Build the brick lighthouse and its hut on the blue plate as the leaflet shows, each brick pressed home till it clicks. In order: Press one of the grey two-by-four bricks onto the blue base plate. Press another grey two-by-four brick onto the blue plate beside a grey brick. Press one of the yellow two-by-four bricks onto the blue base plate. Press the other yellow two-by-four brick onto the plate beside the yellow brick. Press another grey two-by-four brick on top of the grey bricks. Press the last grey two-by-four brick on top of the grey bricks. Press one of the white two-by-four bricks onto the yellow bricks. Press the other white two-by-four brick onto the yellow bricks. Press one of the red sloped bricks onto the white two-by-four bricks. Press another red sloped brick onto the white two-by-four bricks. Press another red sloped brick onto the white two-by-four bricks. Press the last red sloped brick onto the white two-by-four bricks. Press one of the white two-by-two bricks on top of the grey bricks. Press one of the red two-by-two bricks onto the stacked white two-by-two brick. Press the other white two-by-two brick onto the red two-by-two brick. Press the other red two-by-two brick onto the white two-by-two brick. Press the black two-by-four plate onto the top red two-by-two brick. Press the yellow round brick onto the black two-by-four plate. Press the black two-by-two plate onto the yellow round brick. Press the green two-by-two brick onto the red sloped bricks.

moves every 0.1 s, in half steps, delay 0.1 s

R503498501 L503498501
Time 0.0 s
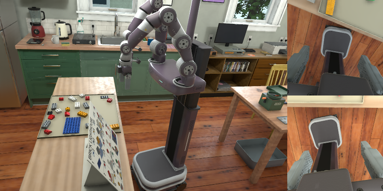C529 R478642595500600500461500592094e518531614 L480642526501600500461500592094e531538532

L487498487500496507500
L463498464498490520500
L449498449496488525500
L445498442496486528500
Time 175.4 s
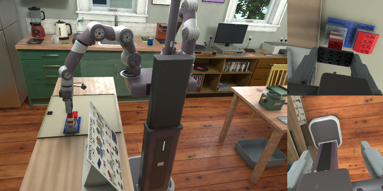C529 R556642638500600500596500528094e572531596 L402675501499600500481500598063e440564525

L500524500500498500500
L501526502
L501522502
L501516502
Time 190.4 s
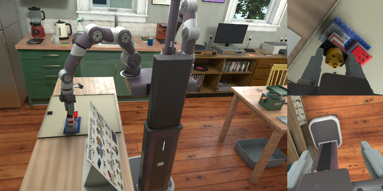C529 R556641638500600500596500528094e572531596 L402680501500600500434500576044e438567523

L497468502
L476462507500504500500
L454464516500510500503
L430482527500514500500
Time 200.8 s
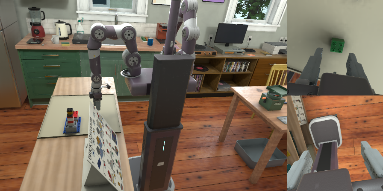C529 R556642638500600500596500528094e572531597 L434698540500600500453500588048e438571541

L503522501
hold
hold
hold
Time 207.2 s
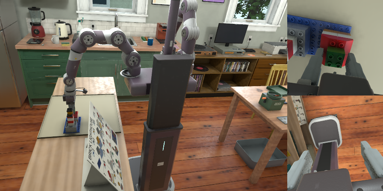C529 R556641638500600500596500528094e572531597 L398696524500600500480500598044e426575534

L510480501
L516460504
L536438509
L558422515
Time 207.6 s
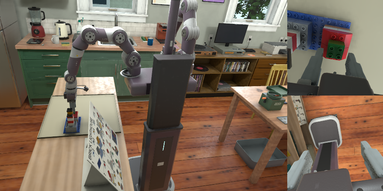C529 R556641638500600500596500528094e572531597 L400690525500600500480500598044e428571535

L573416517
L580416518
L578428519
L570444517499498498540
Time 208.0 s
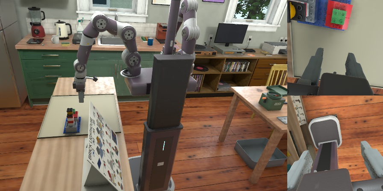C529 R556642638500600500596500528094e572531597 L415673528499600500480500598044e442554538

L554472512499500498540
L535496507501500497540
L515504503501500497517
hold
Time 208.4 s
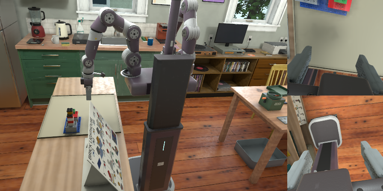C529 R556642638500600500596500528094e572531597 L425668531499600500480500598094e452547541

hold
hold
hold
hold
hold
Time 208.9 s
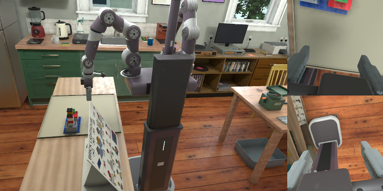C529 R556642638500600500596500528094e572531597 L425668530500600500480500598094e452547541

hold
hold
hold
hold
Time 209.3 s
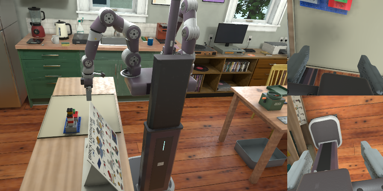C529 R556642638500600500596500528094e572531597 L425668530500600500480500598094e452547541

hold
hold
hold
hold
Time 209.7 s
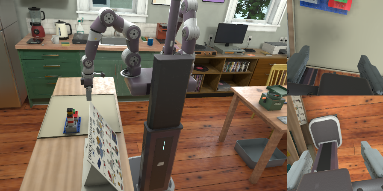C529 R556642638500600500596500528094e572531597 L425668530500600500480500598094e452547541

done
